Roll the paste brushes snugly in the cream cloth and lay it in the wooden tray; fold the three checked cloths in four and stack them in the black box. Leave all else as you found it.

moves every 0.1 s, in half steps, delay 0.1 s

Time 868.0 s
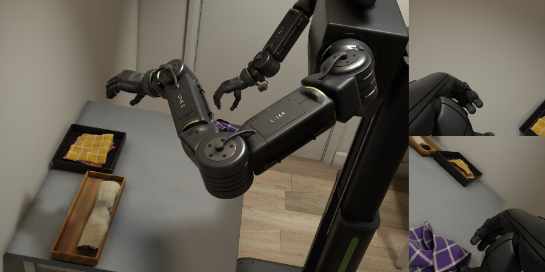C538 R544747605492599493400492501031t513518604i518561605m503561605r490561602l476563592e608651644 L470683516471592527586537466035t513485604i518437605m503437605r489436602l477435592e527650424

R476538478502500496500t500501500i500499500m500499500
R474542479503500494500t500507499i500496500m500498500r500498500
R478540482503500494500t500499501i500499500m500498500
R483538486503500494500t500504500i500498500
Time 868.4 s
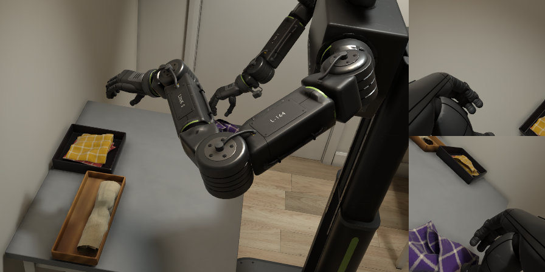C538 R540753602494600494400494501023t513523604i518558605m503559605r490559602l476561592e606657641 L470683516471592527586537466035t513485604i518437605m503437605r489436602l477435592e527650424

R493536491t500497500i500501500
R499534494t500498500
R502532496
R502532498
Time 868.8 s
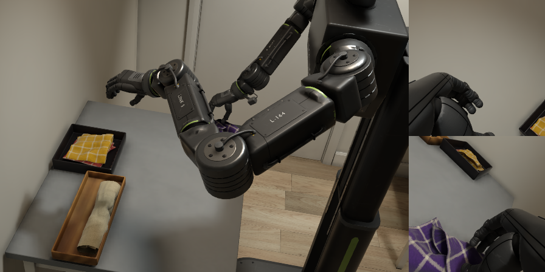C538 R538759601496600495400496500024t513521604i518558605m503558605r490559602l476561592e604663639 L470683516471592527586537466035t513485604i518437605m503437605r489436602l477435592e527650424

R502530500
R500528500
R500526500
R500526498
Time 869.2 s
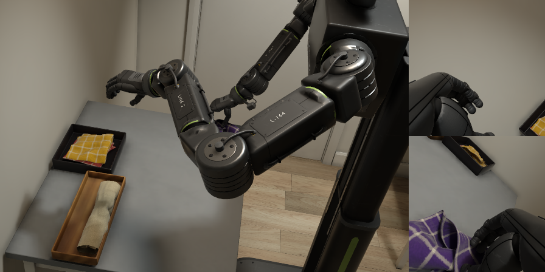C538 R538764601496600495400496500024t513521604i518559605m503558605r490559602l476561592e604667636 L470683516471592527586537466035t513485604i518437605m503437605r489436602l477435592e527650424

R502524498
R502522498
hold
hold
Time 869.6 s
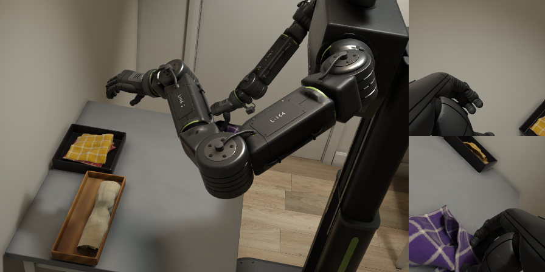C538 R538768601496600495400496500024t513521604i518559605m503558605r490559602l476561592e604670634 L470683516471592527586537466035t513485604i518437605m503437605r489436602l477435592e527650424

R502502498
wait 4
R502500500t500499500
hold
hold
R502504500
R502506498t500499501
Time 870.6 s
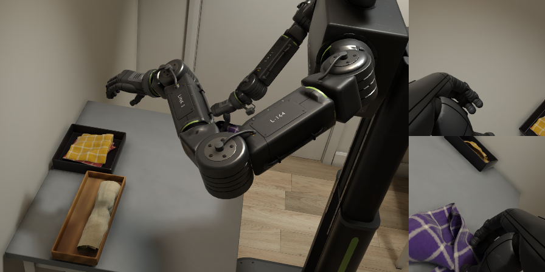C538 R538768601496600495400496500025t513520604i518559605m503558605r490559602l476561592e604670634 L470683516471592527586537466035t513485604i518437605m503437605r489436602l477435592e527650424

R502508498
R502508500
hold
hold
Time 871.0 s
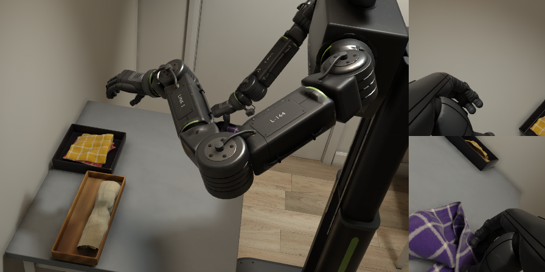C538 R539770601496600495400496500026t512520605i518559605m503558605r490559602l476561592e604671633 L470683516471592527586537466035t513485604i518437605m503437605r489436602l477435592e527650424

Rt500501500
hold
hold
R502500498t500500499
hold
R502502498
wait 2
